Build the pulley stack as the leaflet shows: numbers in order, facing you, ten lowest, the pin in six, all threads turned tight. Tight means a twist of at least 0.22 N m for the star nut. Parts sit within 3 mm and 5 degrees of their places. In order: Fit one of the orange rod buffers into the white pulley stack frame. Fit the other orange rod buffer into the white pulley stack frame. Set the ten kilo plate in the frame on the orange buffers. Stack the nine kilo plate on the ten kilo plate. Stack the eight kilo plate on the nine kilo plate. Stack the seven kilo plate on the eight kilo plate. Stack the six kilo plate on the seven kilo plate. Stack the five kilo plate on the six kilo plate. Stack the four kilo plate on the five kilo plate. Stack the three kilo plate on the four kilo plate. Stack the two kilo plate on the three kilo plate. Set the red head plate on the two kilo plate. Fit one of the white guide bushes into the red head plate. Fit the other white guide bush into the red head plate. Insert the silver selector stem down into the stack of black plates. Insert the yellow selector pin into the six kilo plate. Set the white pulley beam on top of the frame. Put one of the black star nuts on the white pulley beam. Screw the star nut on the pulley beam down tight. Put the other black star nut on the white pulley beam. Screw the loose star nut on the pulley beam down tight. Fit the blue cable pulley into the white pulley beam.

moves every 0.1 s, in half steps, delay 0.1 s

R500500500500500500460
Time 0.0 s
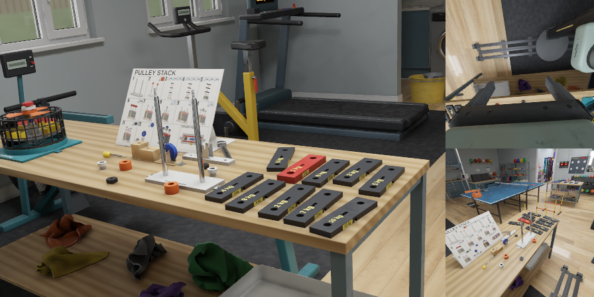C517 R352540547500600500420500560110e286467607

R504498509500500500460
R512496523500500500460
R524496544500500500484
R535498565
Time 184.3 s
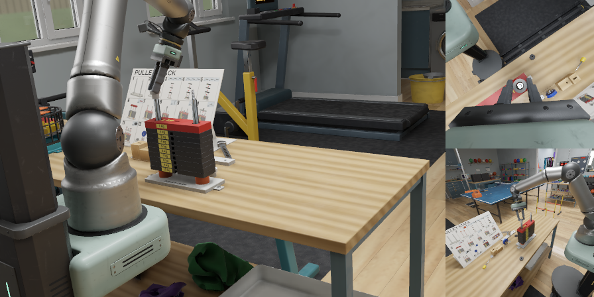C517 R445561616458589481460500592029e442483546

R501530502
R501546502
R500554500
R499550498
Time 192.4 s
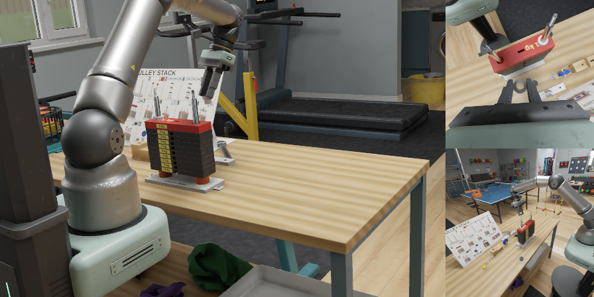C517 R481566617463588472441500580027e460497557

R477428427500470500500
R477444427500472500500
R478464433498476501500
R482484446498480501500
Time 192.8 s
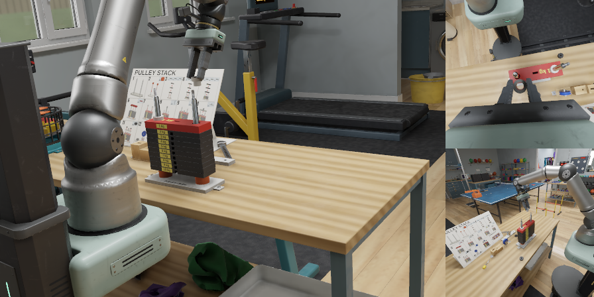C517 R476551599470589464423500564027e452482542

R490502467498488501500e480484479
R495510485500494500500
R498510496
R500502500500500500500
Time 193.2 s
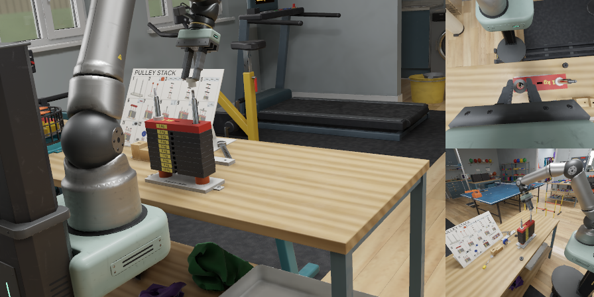C517 R474552595472588462419500559027e450480539

R500500500
hold
hold
R500504500
R500510500
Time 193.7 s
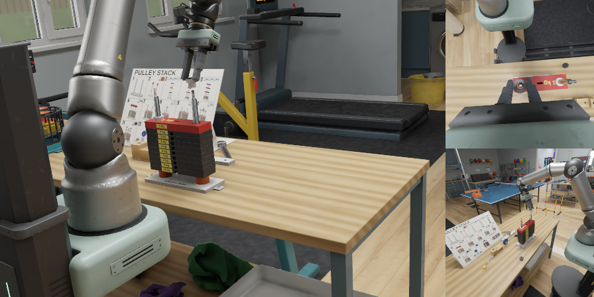C517 R474552595472588462419500559027e450479539

R500512500
R501510502
R500510500
R500510500
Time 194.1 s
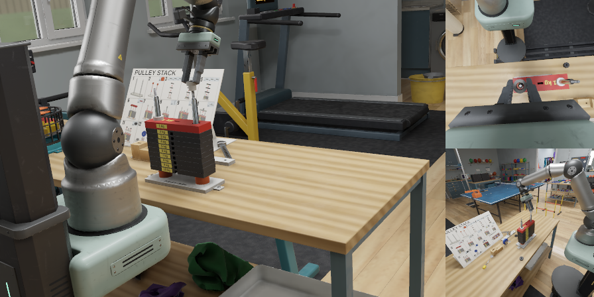C517 R474554595472588462419500559027e450480539

R500510500
R500510500
R500510500
R500510500
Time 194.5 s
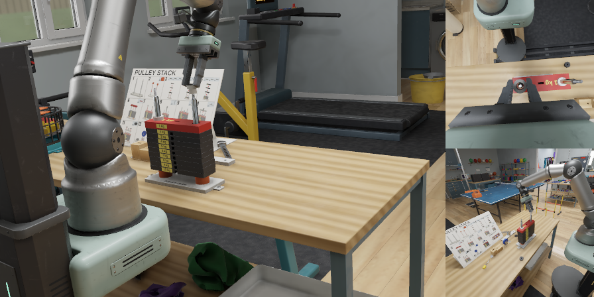C517 R474557595472588462419500559027e450480540

R500510500
R500510500
R500510500
R500512500
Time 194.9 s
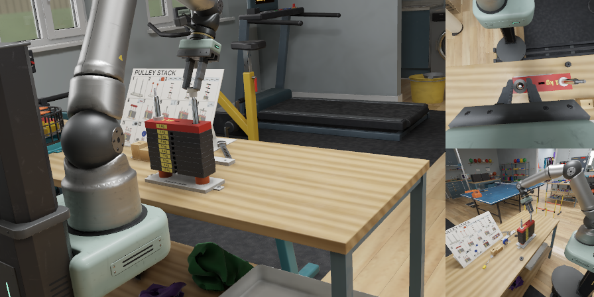C517 R474559595472588462419500559027e450480540

R500510500
R500510500
hold
hold
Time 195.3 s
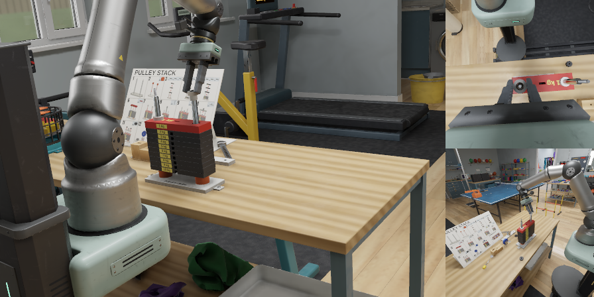C517 R474561595472588462419500559027e450481541

hold
R500514500
R500530500
R500546500
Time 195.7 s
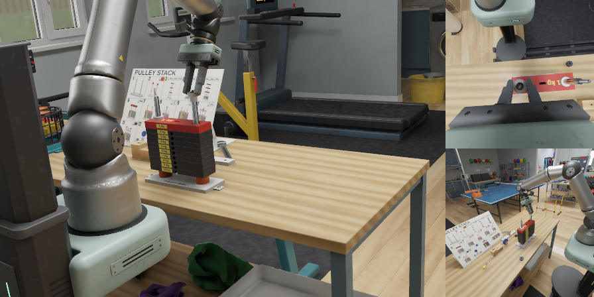C517 R474563595472588462419500559027e451482542

R500554500
R500550500
R501538502
R500526500
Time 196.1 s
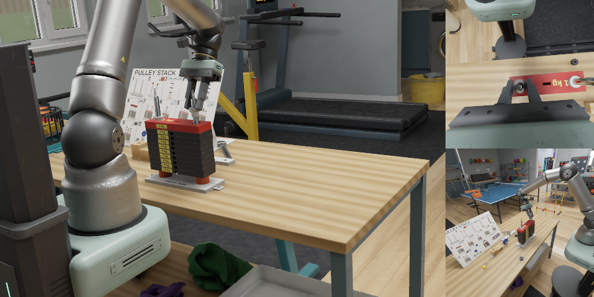C517 R474574595472588462419500559027e452484545

R500522500
R500518500
R500516500
R500514500
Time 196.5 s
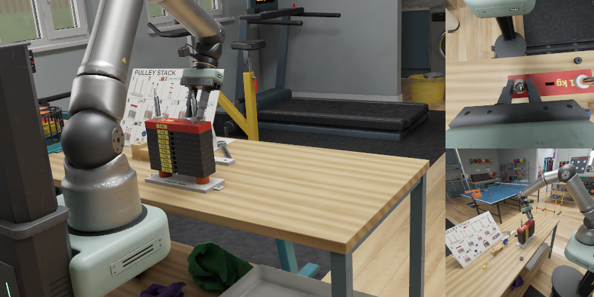C517 R474578595472588462419500559027e452485546

R500514500
hold
hold
R500500500
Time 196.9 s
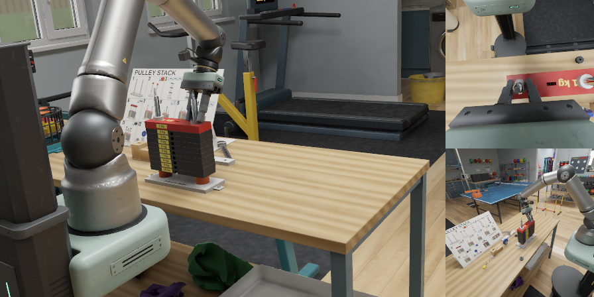C517 R474580595472588462419500559027e452486547

hold
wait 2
R500500500500500500521
R500502500
R500504500
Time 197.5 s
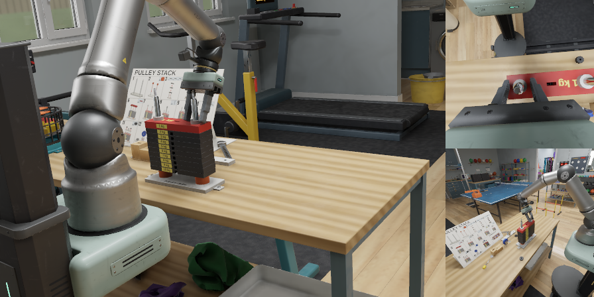C517 R474580595472588462419500559049e452485547

hold
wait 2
R505488506
R512472514
R519454524500498500500
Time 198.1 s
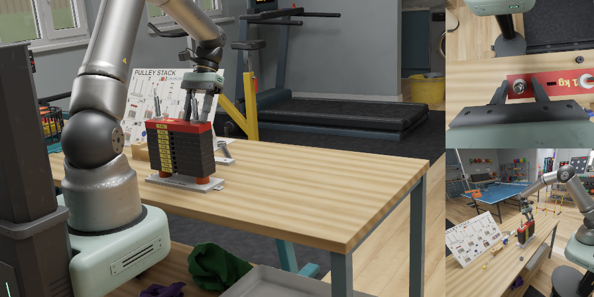C517 R475579596472588462419500559048e453486547

R524448535503496496500
R542454557510488493500
R557466579517478489500
R563482594522474487500
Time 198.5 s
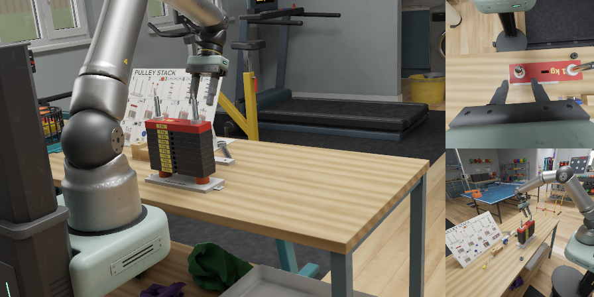C517 R481569604476590464417500555048e454488549

R559492600525472487500
R551500606528470488500
R543510613528468488500
R527522616530468489500
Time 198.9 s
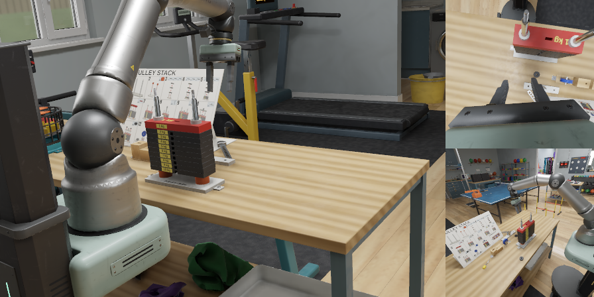C517 R495567628493598480406500534048e460501560

R514532616532468493500
R498544613533468495500
R489556606534466496500
R479570596535466498500
